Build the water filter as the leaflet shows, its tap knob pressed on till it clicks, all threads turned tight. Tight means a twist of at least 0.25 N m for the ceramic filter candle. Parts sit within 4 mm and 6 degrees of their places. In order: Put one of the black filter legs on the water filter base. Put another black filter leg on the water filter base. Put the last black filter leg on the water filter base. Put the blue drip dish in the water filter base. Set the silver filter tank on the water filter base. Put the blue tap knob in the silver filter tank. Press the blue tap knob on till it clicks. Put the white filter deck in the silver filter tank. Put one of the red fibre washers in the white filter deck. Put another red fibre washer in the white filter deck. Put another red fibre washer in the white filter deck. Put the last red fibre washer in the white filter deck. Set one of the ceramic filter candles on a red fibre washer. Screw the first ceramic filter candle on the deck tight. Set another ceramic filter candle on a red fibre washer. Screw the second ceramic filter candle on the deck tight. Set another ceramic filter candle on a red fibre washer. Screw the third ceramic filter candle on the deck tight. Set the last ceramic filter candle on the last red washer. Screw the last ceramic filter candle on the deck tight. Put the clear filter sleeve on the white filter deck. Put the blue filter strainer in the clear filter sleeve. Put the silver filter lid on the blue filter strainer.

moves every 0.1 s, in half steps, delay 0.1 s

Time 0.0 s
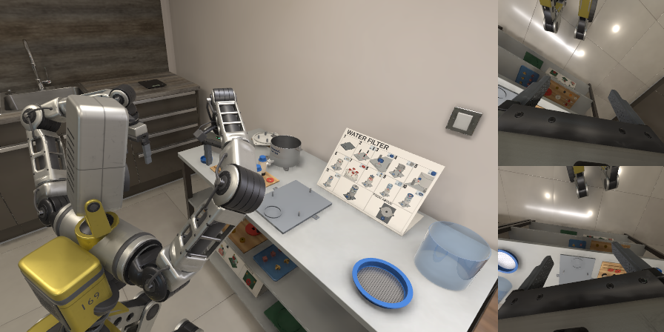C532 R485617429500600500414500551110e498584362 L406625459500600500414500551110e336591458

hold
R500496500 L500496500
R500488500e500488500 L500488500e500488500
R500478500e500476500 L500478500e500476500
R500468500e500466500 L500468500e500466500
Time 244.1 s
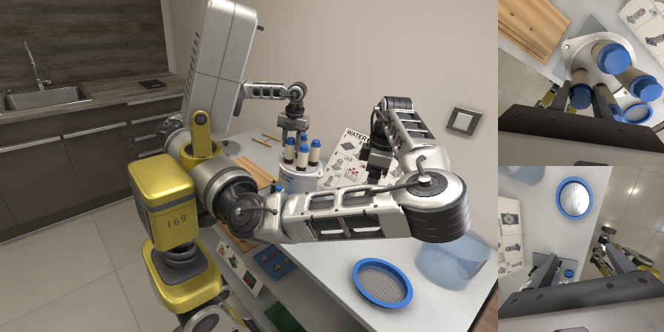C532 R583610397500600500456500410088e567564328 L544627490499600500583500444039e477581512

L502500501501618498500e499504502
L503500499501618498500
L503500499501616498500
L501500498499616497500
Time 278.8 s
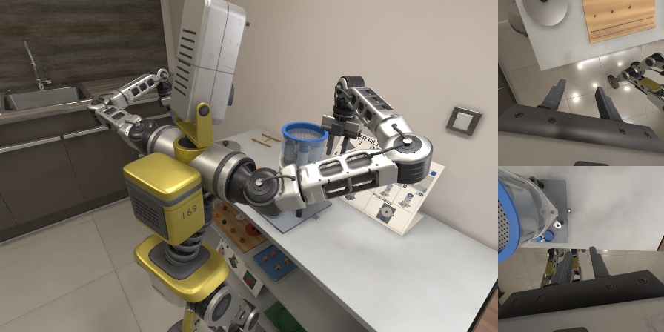C532 R572610442500600500580500440032e583571373 L419630554522597505519501402056e368596493

hold
hold
B499500497
B499500487
B500500472
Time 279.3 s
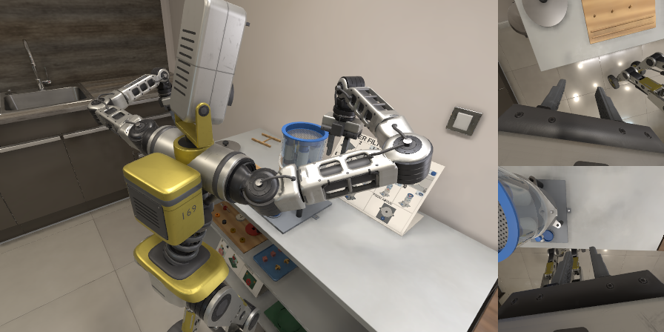C532 R572610442500600500580500439032e582571372 L420630554522597505518501402056e369596494

R503500499 L503498499 B501500458
L504500500 B500500447
R501500498 B500500439
B500500433
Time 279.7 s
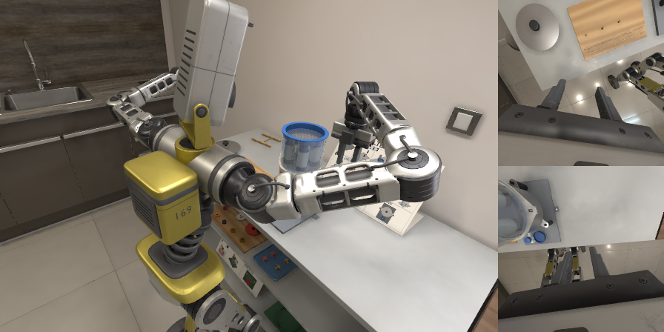C532 R577610425500600500570500429032e578571358 L443630558522597501504501400056e381596504

L502500501 B500500430
R501500498 B500500429
B500500433
B500500439
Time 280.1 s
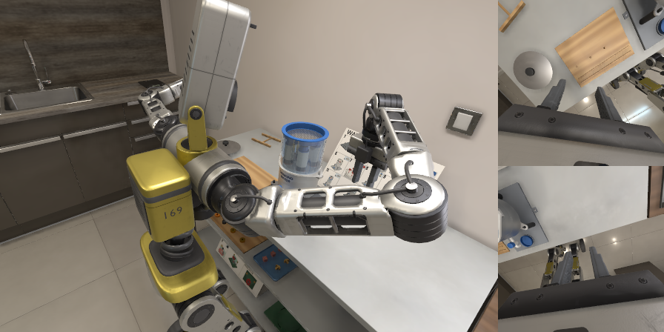C532 R580610403500600500555500417032e566571334 L473630559522597497485501401056e405596519

R499500502 B500500448
B500500460
R499500502 L497500501 B500500473
B500500487
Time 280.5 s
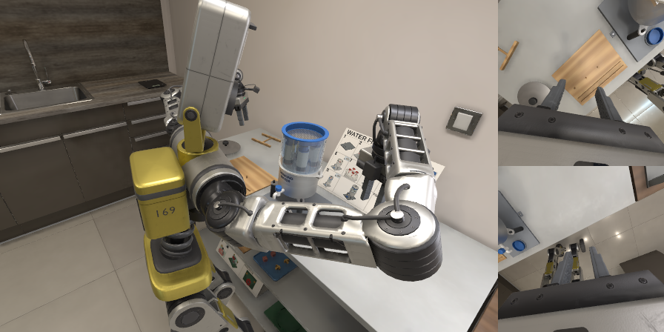C532 R579610383500600500541500409032e554571317 L499630554521598494469501405056e425596527

R500500504 L497500501
L497500501
hold
hold
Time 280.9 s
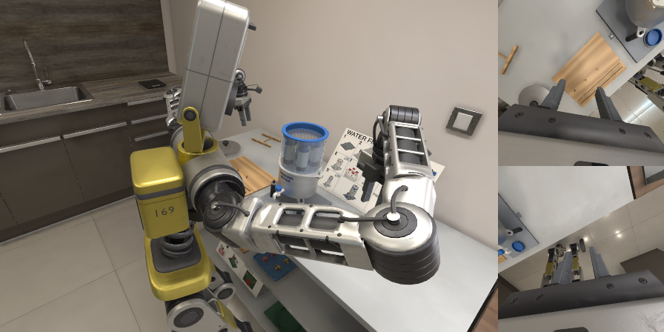C532 R578610381500600500539500408032e552571316 L501630554521597493467501406056e427596527

L489508524499486497500
L475518553499470497500
L462526577498448495500
L457532595500428491500
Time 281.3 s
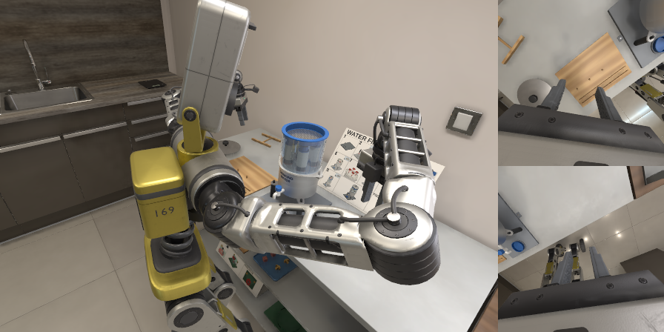C532 R578610381500600500539500408032e552571316 L498632561524597496482501402056e426597527

L451534605501416489500
L448534606503408490500
L448534606506404490500
L449536604508404490500
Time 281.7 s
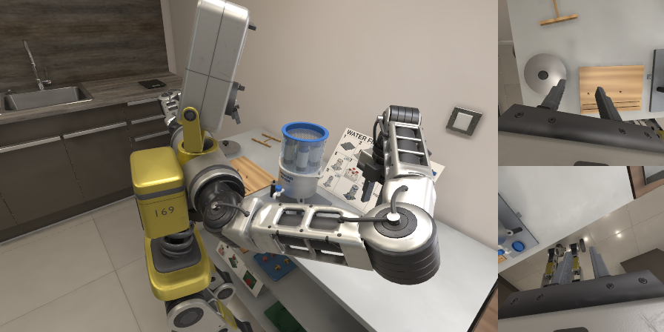C532 R578610381500600500539500408032e552571316 L487640584528595515547500412056e422599525

L449544600509404491500
L451558592510406494500
L457580577509414496500
L467598559511424497500
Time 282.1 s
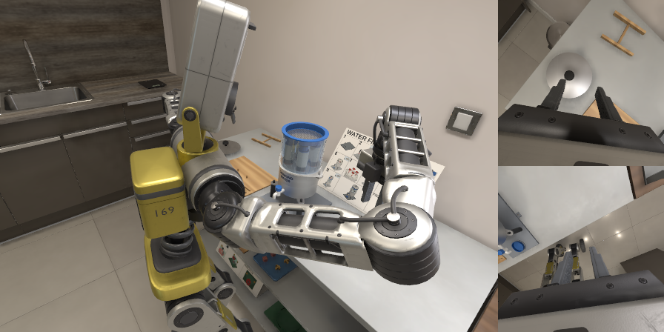C532 R578610381500600500539500408032e552571316 L476651606514592536593500464056e425598527

L480606537510446499500
L489602519504470500500e550508514
L495582509502486501500e545508509
L500552504
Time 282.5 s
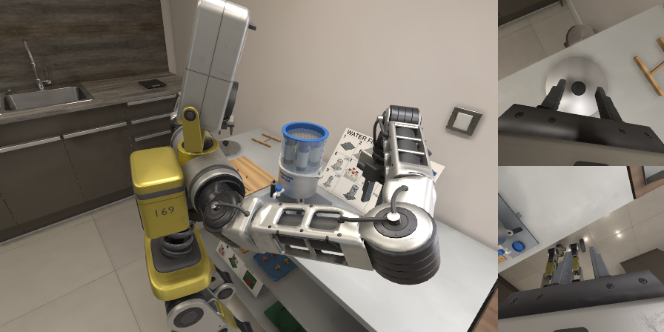C532 R578609381500600500539500408032e552571316 L471674613500590543600500499056e436600530

L500528500
hold
hold
hold
L502510497501502498500
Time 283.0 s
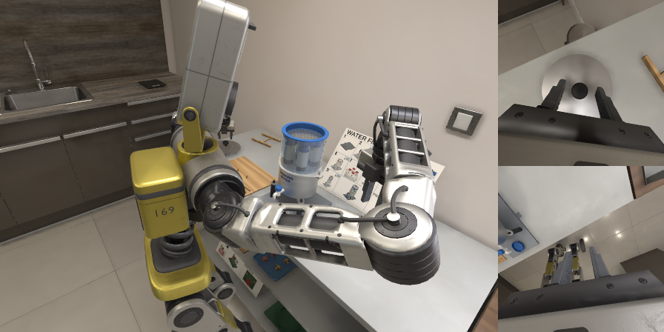C532 R578610381500600500539500408032e552571316 L471679613500590544600500499056e440601530

L503520495
L502530497
L501534498
L500532500
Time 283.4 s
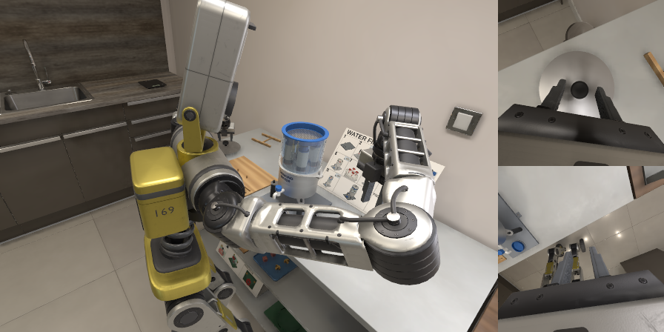C532 R578610381500600500539500408032e552571316 L472683612501590544600499499056e441602531

L500526500
L500514500
hold
hold
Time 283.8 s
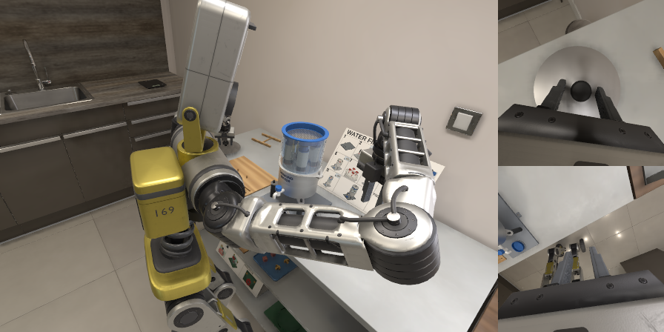C532 R578610381500600500539500408032e552571316 L472688612501590544600500499056e444605531

hold
L500500500498500499460
L500500500500500500460
L500500500500500500460
L500500500500500500490
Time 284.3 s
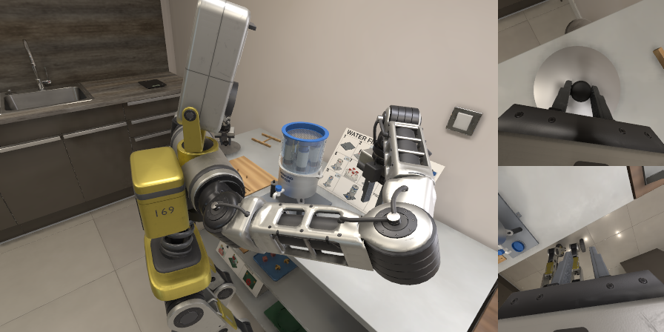C532 R578610381500600500539500408032e552571316 L472688612501590544600499499035e444605531

L500486500500500500490
L500460500500500500490
L502428497
L506398490
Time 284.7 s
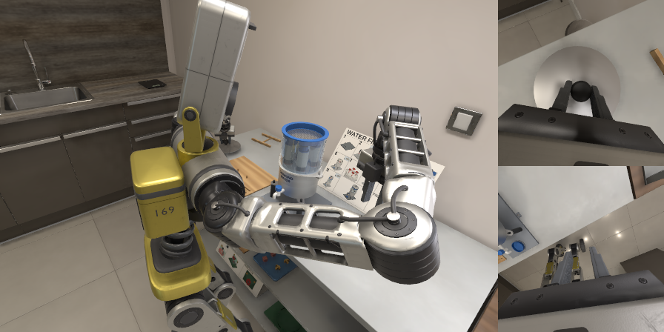C532 R578610381500600500539500408032e552571316 L472686612501590544600499498035e442603531

L512382482500502500500
L517378473
L525382463500504500500
L532386451500506500500
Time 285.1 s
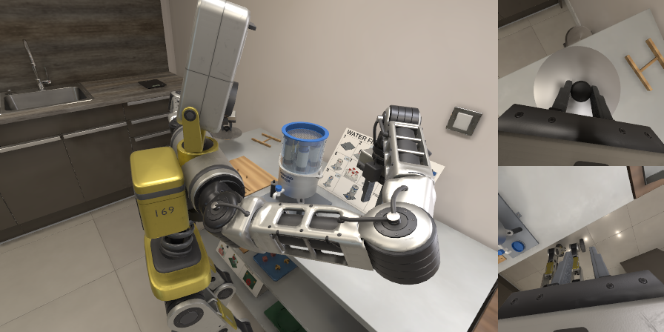C532 R578610381500600500539500408032e552571316 L474660608501590544600500498035e430598528

L537392441500508500500
L545400431500508500500
L550412422500508500500
L555420416498508499500
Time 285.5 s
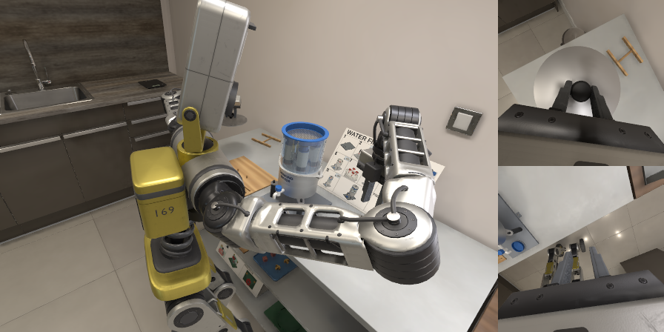C532 R578610381500600500539500408032e552571316 L480639598503590544600500493035e425598526

L559426409498508499500
L562434404499510502500
L564442401499510502500
L565448399498510499500e539474508
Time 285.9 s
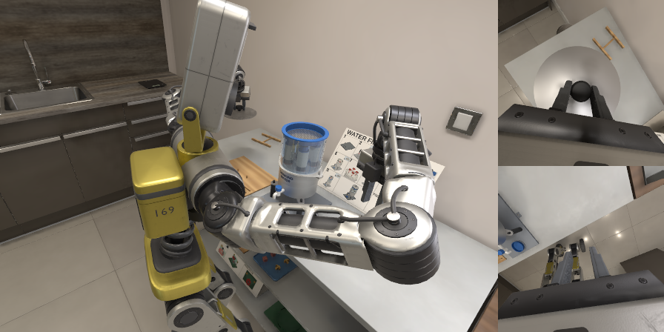C532 R578610381500600500539500408032e552571316 L494620577506590544599500487035e427596527

L566450397498510499500e544466508
L567452395500510500500e552462508
L567454395499510502500e561458506
L567456395497510501500e565452502
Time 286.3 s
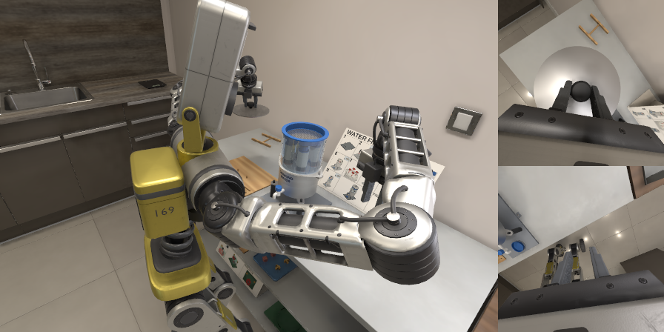C532 R578610381500600500539500408032e552571316 L508609555509590544598499480035e437589529

L565458394498510499500
L565458394500510500500e575444489
L568460394499510502500e572426478
L565460394499508502500e564410462
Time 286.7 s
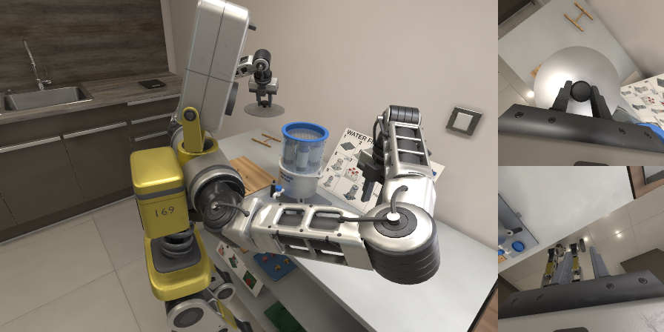C532 R578610381500600500539500408032e552571316 L520600534512590542597499474035e452578529

L564460396500508500500e559402448
L564460396501508498500e557408438
L564460396499506497500e565428436
L564462396498506499500e568440430
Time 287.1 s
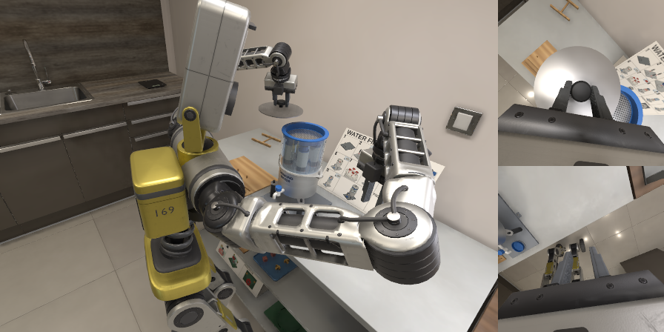C532 R578610381500600500539500408032e552571316 L535592511514590542595500468035e466557518

L562472400500508500500e564448426
L559488407e561464431
L543516430500504500500e550488455
L524550465e529510489
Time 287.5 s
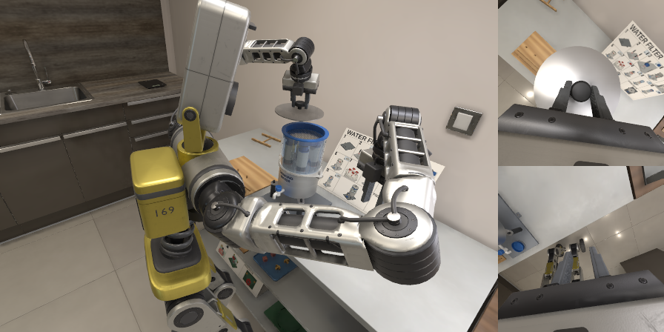C532 R578610381500600500539500408032e552571316 L549585488516590541593500463035e481546502

L508562490e514518508
L500548500e505514512
L498526499
hold
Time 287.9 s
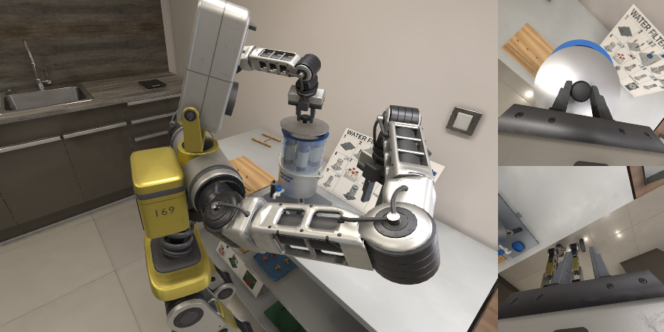C532 R578610381500600500539500408032e552571316 L553596481516590541593500462035e486549501

L500500500
hold
hold
L513502530501500498500
L524508556
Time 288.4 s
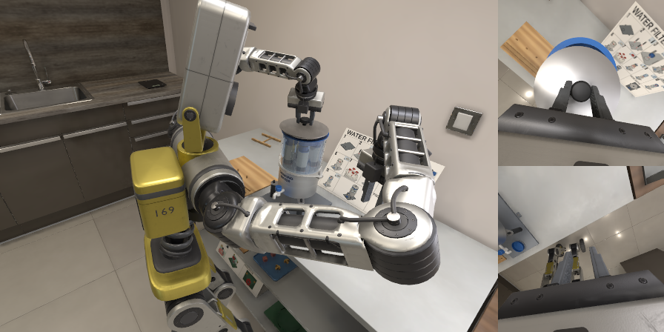C532 R578610381500600500539500408032e552571316 L553597481516590540593500462035e486549501

L517512544
L506510515503500499500
L501508498503500499500
L500510496
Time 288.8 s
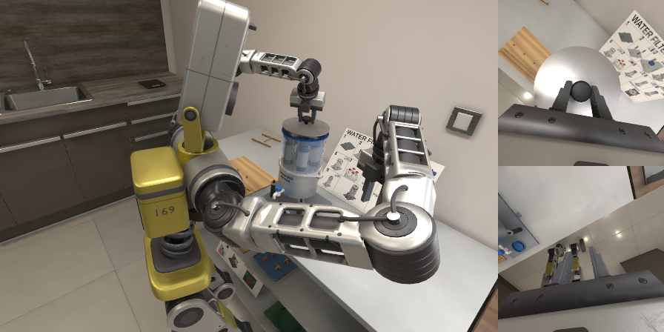C532 R578610381500600500539500408032e552571316 L557600490517590541593500462035e486552504

L500518500
L500522500
L498514499
L498504499
